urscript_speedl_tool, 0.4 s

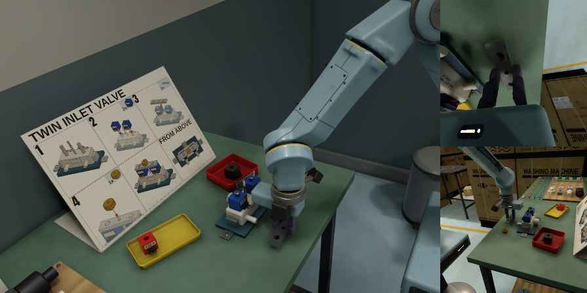R 86 577 564, 0 100 -1, 82 0 -57, 23. Base. Camera 603, -6 53 84, 99 11 0

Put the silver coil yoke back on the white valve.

speedl(in_tool([0.003, -0.030, -0.171, 0.00, 0.00, -0.01]), a=5)
rq_move(200)
set_base([0.000, 0.000, 0.000])
